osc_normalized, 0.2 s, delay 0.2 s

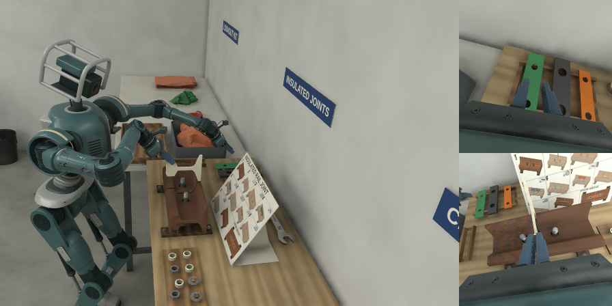R 426 27 250, 64 30 -71, 42 -91 0, 5. L 599 488 120, 65 30 -69, 43 -90 2, 26. Base. Camera 890 -1324 1018, -15 88 -45, 97 21 9

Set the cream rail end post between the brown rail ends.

[-0.001, 0.002, -0.017, 0.000, 0.000, 0.000, 1.00, 0.000, 0.000, 0.000, 0.000, 0.000, 0.000, 0.54, 0.000, 0.000, 0.000]
